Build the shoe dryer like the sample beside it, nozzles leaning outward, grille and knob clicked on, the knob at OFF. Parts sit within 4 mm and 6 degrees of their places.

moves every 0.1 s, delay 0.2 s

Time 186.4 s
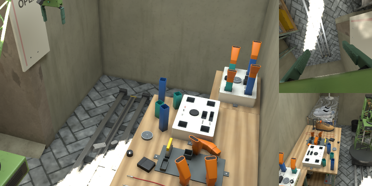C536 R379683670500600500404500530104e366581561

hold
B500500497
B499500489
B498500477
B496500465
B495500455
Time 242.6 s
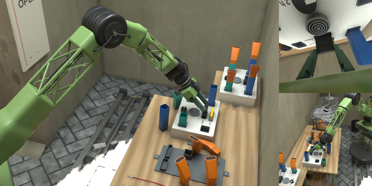C536 R579738546565573478531500595051e467617506

R500523500
R500521500
R500514500
hold
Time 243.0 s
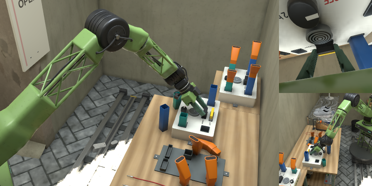C536 R578744546566572478531500595051e469620507

R501510499
R501507499
R501504499
R501502499
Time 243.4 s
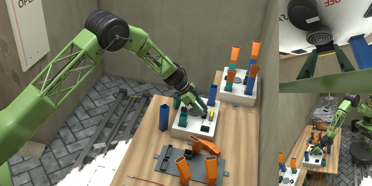C536 R578744546566572478531500595051e469621508

hold
hold
R500502500500500501513
hold
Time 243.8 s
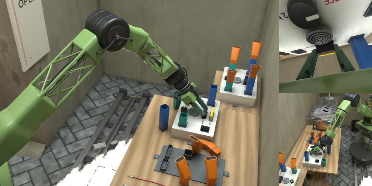C536 R579744546565573478531500595051e469621507

hold
hold
R495494501
R487484504
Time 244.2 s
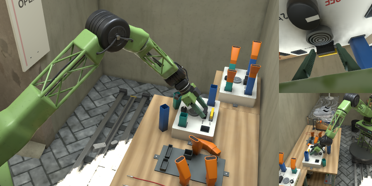C536 R579745546565573478531501595064e470621507

R475475506501496503500
R465473504503490509500
R464475500503486512500
R470482498502485513500
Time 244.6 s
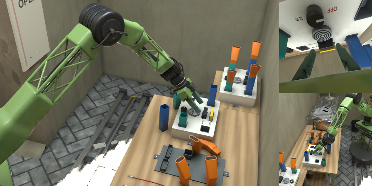C536 R571738547563576482527501596064e465615506

R475490497502485513500
R478490496502486512500
R478490496501487511500
R478492496499487511500
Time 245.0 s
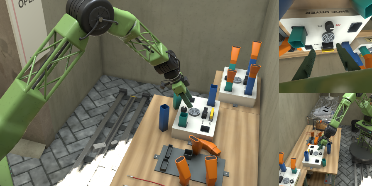C536 R558730546550586497505500600064e457600497

R478491495499487512500
R478490495499487512500
R475489493498486513500
R471488492496483515500
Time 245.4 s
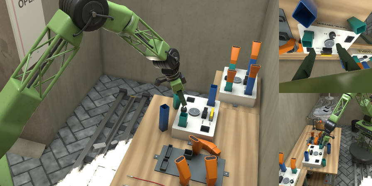C536 R547725544533594505483500599064e453592489

R468486491495481516500
R466488490494480516500
R467491489493481516500
R478501492495487511500
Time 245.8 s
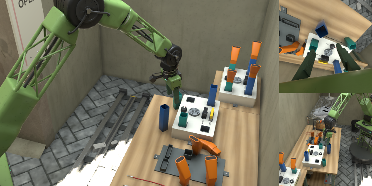C536 R536721541514599505461500592064e451589485

R491511496497494505500
R497510498
R499505500
hold
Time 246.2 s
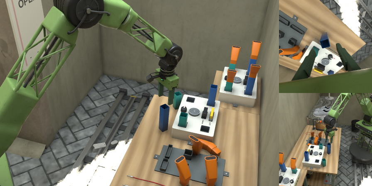C536 R528722538500600500446500584064e451589485

R500501500
hold
hold
R500512499500498500494
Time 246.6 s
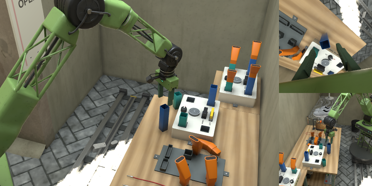C536 R528722538500600500446500584064e451589486

R500526499
R501536499500498501500
R500538499500498500500
R500530499
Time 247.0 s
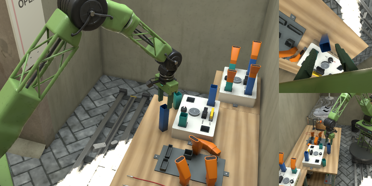C536 R528730538500600500445500583058e453591487

R500520500
R500509500
hold
hold
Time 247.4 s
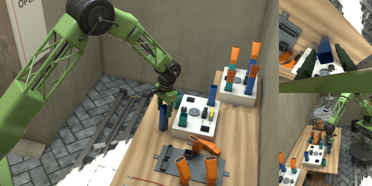C536 R528741537500600500443500582058e458597490

hold
R500501500500500501464
hold
hold
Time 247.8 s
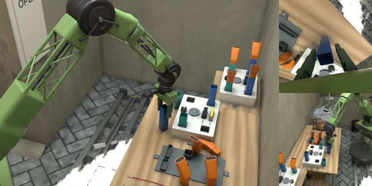C536 R528741537500600500443500582057e459598490

hold
hold
hold
R500497500
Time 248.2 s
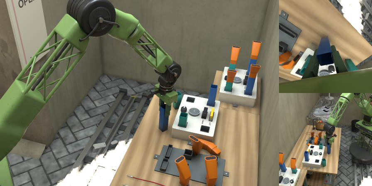C536 R528742537499600500443500582033e459598490

R500484500
R500469500
R500452500
R501442500500499500500
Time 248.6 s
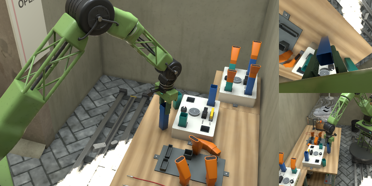C536 R528735537500600500443500582033e456595489

R505438498500498500500
R513442495500495500500
R529457489500488500500
R545474484500482500500
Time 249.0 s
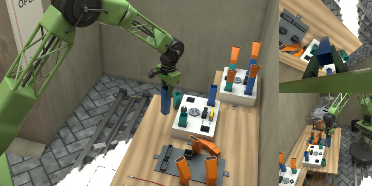C536 R529712537500600500441500581033e450587484

R556494481500478500500
R558507479500477500500
R559514479500476499500
R556517480500477499500
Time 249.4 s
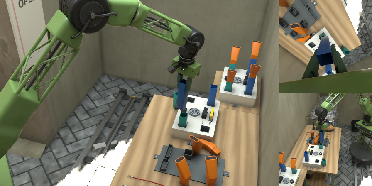C536 R549703530499600500421499562033e456590478

R546526484500482499500
R533536488500487499500
R517532494500493499500
R506522498
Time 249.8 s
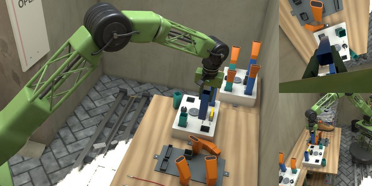C536 R572715521499600500406499533033e476607476

R501511500500499500500
R500505500
R500502500
hold
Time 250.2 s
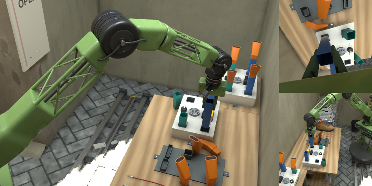C536 R574721521500600500405500531033e478610477

hold
hold
R500507500
R500515500
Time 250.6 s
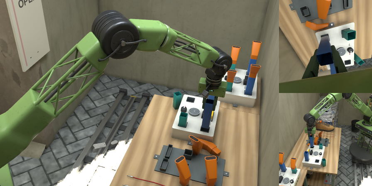C536 R574721521500600500405500531033e479610477

R500516500
R500513499
R500514500
R500518501500500500500
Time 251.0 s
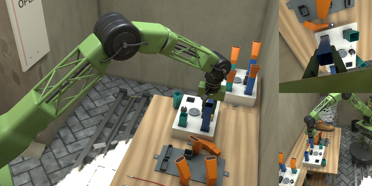C536 R574727521500600500405500531033e480612478

R500517500
R499513500
R500508500
hold
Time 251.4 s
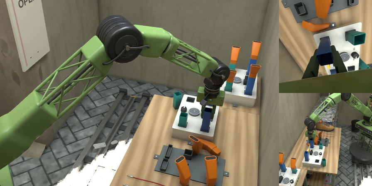C536 R574734521500600500405500531033e482615478

hold
R500503500500500500535
hold
hold
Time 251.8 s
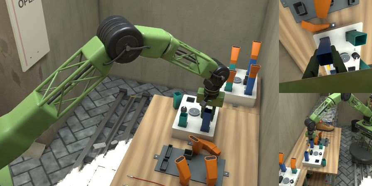C536 R574734521500600500405500531033e482615479

hold
hold
hold
R500493500
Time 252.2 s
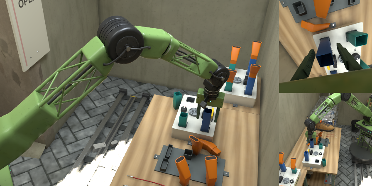C536 R574735521500600500405500531068e482615479

R500482500
R500467500
R500455499
R493462489500505500500
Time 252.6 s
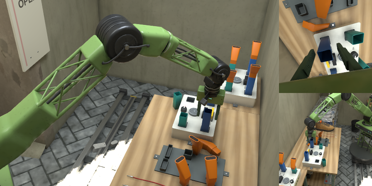C536 R574730521500600500405500531068e481614478

R483485472500513500500
R476507460500518500500
R473516456500520500500
R474518458500519500500
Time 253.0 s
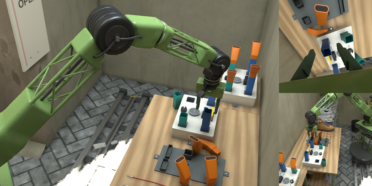C536 R569719513500600500410500543068e475604473

R477516462500517501500
R482513470499513501500
R488508480499508500500
R493505490500505500500
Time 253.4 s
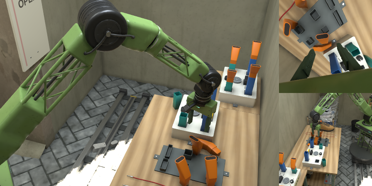C536 R559726495500600500424500565068e471596464

R497502495
hold
R500500500
hold
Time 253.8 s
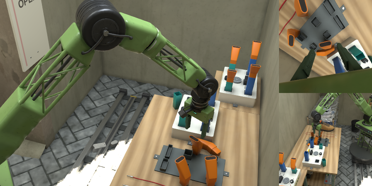C536 R556728491500600500429500570068e469594461

hold
hold
R501511500500500500504
R501522500
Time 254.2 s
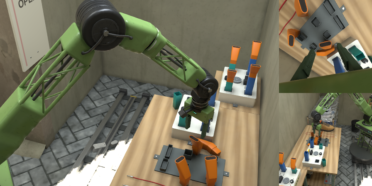C536 R556728491500600500429500570068e470594461

R501531500
R501531500
R500526500
R500517500
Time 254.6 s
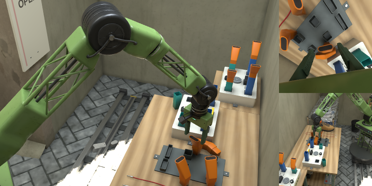C536 R556737491500600500429500570072e473598462

R500506500
R500503500
hold
hold
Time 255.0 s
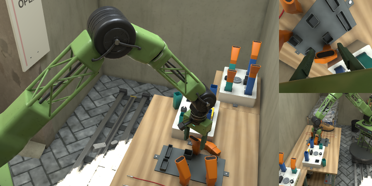C536 R557744491500600500429500570072e477602463

R500500500500501500464
hold
hold
hold
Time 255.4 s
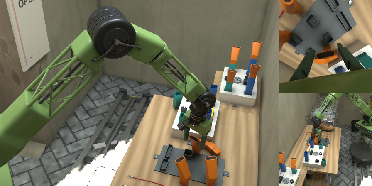C536 R556744491500600500429500571068e477602463

hold
hold
R500497500
R500486500
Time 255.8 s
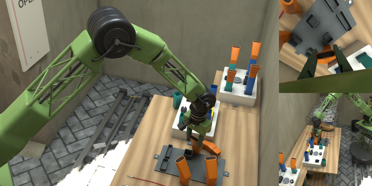C536 R556744491500600500429500571046e477602463

R500473501
R500458502500499500500
R498448505500497500500
R494446516500493500500
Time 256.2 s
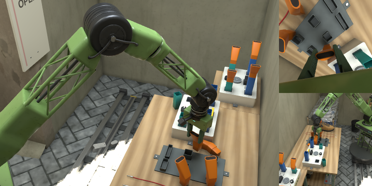C536 R556736491500600500429500571045e474599462

R491450528500488500500
R488462541499482500500
R485473548500479500500
R484485550500478501500
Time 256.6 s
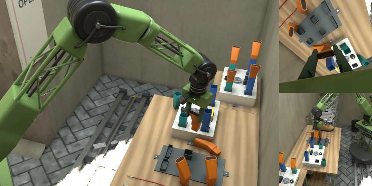C536 R554713500500600500420500560045e464590463

R485493544500481501500
R491504528500488500500
R496511511501495500500
R500510502
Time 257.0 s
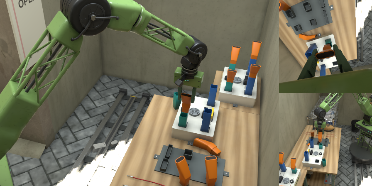C536 R547708520500600499406500534045e458588473

R500505501500500500500
hold
hold
hold
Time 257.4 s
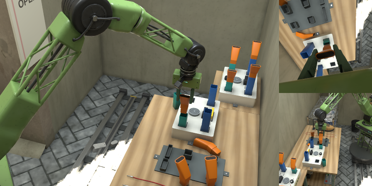C536 R547711521500600500405500532045e458590475

hold
R501509500
R500518499501500500500
R500522499
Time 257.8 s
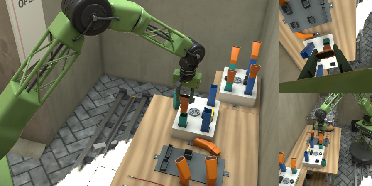C536 R547711521500600500405500532045e458590475

R500518500
R500518501
R500516500
R500510500
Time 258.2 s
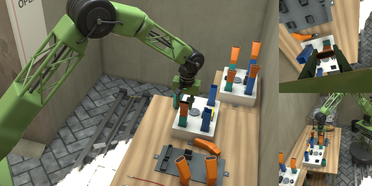C536 R547720521500600500405500532045e461593476

hold
hold
R500503500500500500515
hold
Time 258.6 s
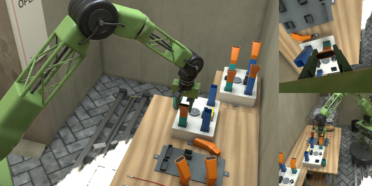C536 R547723521500600500405500532045e463594477

hold
hold
hold
hold
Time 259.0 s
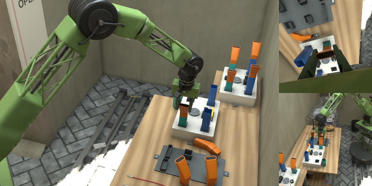C536 R547723521500600500405500532045e463594477

hold
hold
R500491500
R500476500
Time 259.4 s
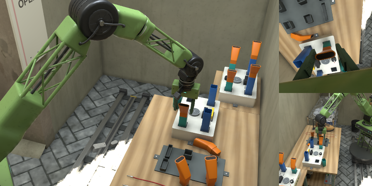C536 R547724521500600500405500532060e463594477

R502460498500497500500
R508450495500493500500
R519465488500484500500
R533499480500473500500
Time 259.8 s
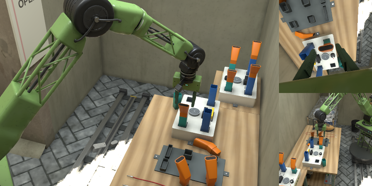C536 R548711521500600500404500529060e460591475

R542526475499467500500
R544533473499465500500
R542535474500465500500
R539544476500467500500
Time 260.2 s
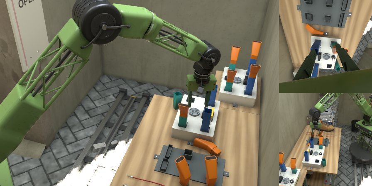C536 R562712512500600500401500488060e466594471

R532551480500473499500
R522553487500482499500
R512549493499490499500
R505536498
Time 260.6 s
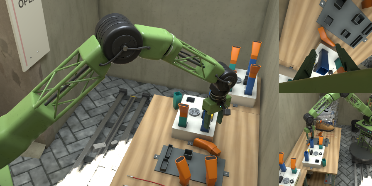C536 R577731502500600500415500447060e482609468

R501520499500499500500
R500509499
R500504500
hold
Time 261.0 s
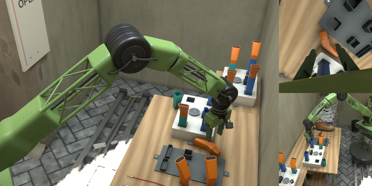C536 R580745501500600499419499441060e488618469

hold
R500512500
R500525501
R500535501500499501500
